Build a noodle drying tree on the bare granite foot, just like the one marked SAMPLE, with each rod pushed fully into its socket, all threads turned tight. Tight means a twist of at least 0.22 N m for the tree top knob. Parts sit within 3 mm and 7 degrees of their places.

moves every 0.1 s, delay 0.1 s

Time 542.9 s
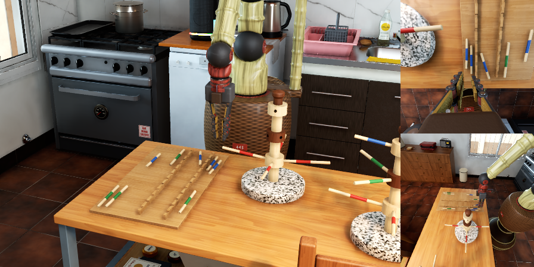C522 R517670663503600505406501533020e540523726

R448512519498500502500
R448512519498500502500
R450512518498500502500
R456515515498500502500
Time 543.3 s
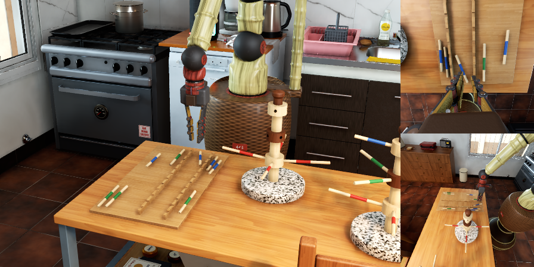C522 R496675670502600502406501533020e531525727

R466519512498500502500
R481517507
R494512503
R500506500
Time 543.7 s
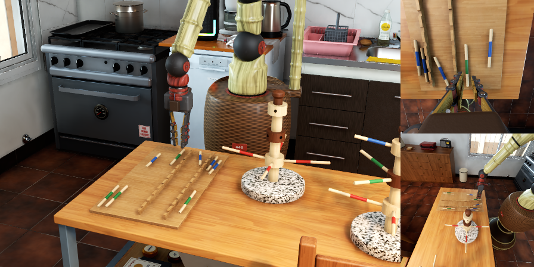C522 R485682674502600500406502533020e522529726

R501503500
R501501500
hold
hold
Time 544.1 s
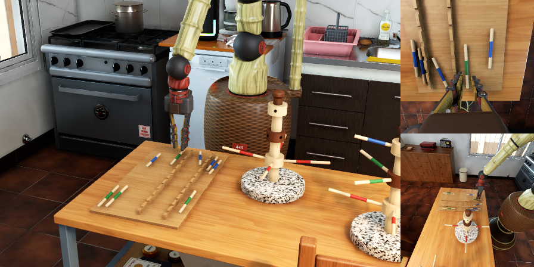C522 R484684674500600500406501533020e522530724

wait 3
R501499501
R502499501
hold
R501498500
hold
R500499501
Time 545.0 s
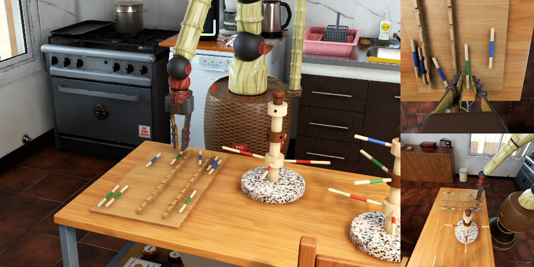C522 R485684674500600500406500533020e522530724

R500503501
R500507501
R500511501
R500512501
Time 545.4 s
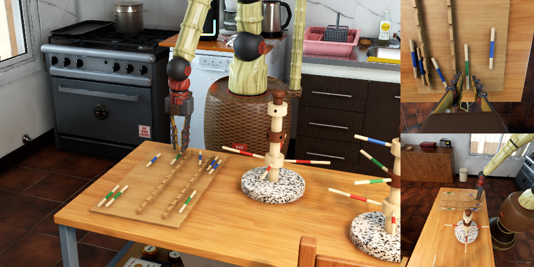C522 R485686674500600500406500533020e521531723

R500511501
R501509501
R501505501
hold
